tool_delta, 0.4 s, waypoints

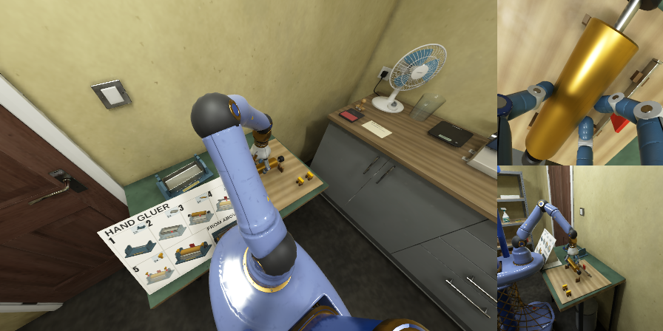R 53 642 525, 1 100 1, -53 0 85, 42, tips 0 -41 147, 15 17 142, -15 17 143. Base. Camera 748, 0 77 63, 100 0 0

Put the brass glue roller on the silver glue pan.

R624576469500500494485t500523493i494488495m506488495 B500500500
